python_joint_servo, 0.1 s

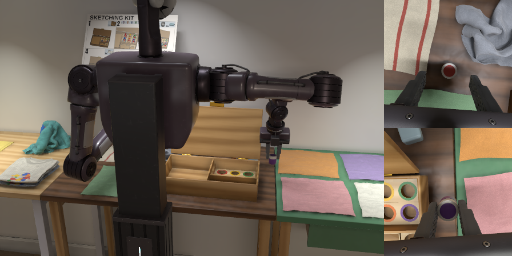R joints 80 102 -98 127 -63 -14 109, 337 -402 123, 21 1 -98, 4 -100 0, 29. L joints -13 8 -12 126 4 -93 10, 420 175 93, 31 0 -95, 0 -100 0, 64. Torso joints 775. Base. Camera -1165 -345 814, 92 16 -36, 17 -99 -1
right.servo_j([1.391, 1.773, -1.711, 2.216, -1.091, -0.237, 1.907])
right.gripper.move(0.029)
left.servo_j([-0.228, 0.136, -0.213, 2.191, 0.073, -1.632, 0.182])
left.gripper.move(0.064)
torso.move(0.775)
base.move(0.000, 0.000, 0.000)

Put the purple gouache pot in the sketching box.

right.servo_j([1.389, 1.750, -1.746, 2.342, -1.098, -0.326, 2.058])
right.gripper.move(0.025)
left.servo_j([-0.228, 0.137, -0.215, 2.190, 0.073, -1.630, 0.184])
